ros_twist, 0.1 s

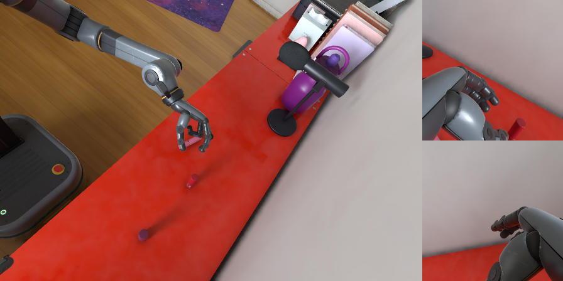R 577 -99 937, 24 72 -65, 95 -32 -1, 96, tips 17 -13 122, 29 106 124, 6 107 125, -18 107 121. L 578 350 771, 56 -62 -55, -75 -67 -1, 38, tips 17 -19 124, 26 -74 125, 6 -74 125, -13 -40 66. Camera 673 22 1411, -9 51 -86, 77 58 26

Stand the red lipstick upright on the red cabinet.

right_twist: {linear: {x: 0.000, y: 0.000, z: 0.000}, angular: {x: 0.00, y: 0.00, z: 0.00}}
right_gripper: {position: 0.096}
right_thumb: {thumb_x: 0.000, thumb_y: 0.000, thumb_z: 0.000}
right_index: {index_x: 0.000, index_y: 0.000, index_z: 0.000}
right_middle: {middle_x: 0.000, middle_y: 0.000, middle_z: 0.000}
right_ring: {ring_x: 0.000, ring_y: 0.000, ring_z: 0.000}
left_twist: {linear: {x: 0.045, y: -0.034, z: -0.070}, angular: {x: 0.00, y: 0.00, z: 0.00}}
left_gripper: {position: 0.038}
left_thumb: {thumb_x: 0.000, thumb_y: 0.000, thumb_z: 0.000}
left_index: {index_x: 0.000, index_y: 0.000, index_z: 0.000}
left_middle: {middle_x: 0.000, middle_y: 0.000, middle_z: 0.000}
left_ring: {ring_x: 0.000, ring_y: 0.000, ring_z: 0.000}
